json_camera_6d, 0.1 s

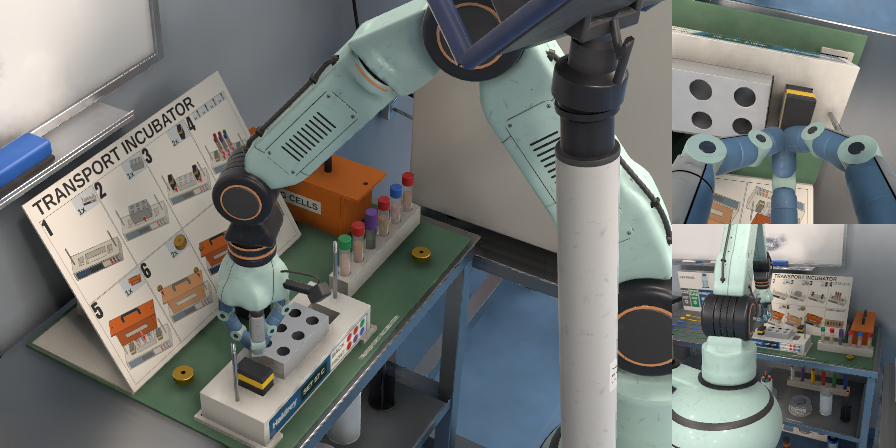R -105 155 1431, -1 80 60, -78 36 -50, 0, tips 0 -7 144, 6 3 144, -5 3 144. Base. Camera 1884, 0 -80 -60
{"arm": {"position": [-0.105, 0.155, 1.431], "rotation": [0.620, 0.479, -0.622, -0.785, 0.365, -0.502], "gripper": 0.000, "thumb": [0.000, -0.007, 0.144], "index": [0.006, 0.003, 0.144], "middle": [-0.005, 0.003, 0.144]}, "base": [0.000, 0.000, 0.000]}

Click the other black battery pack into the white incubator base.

{"arm": {"position": [-0.104, 0.124, 1.457], "rotation": [0.570, 0.500, -0.651, -0.821, 0.317, -0.476], "gripper": 0.000, "thumb": [0.000, -0.012, 0.144], "index": [0.009, 0.005, 0.142], "middle": [-0.008, 0.004, 0.143]}, "base": [0.000, 0.000, 0.000]}
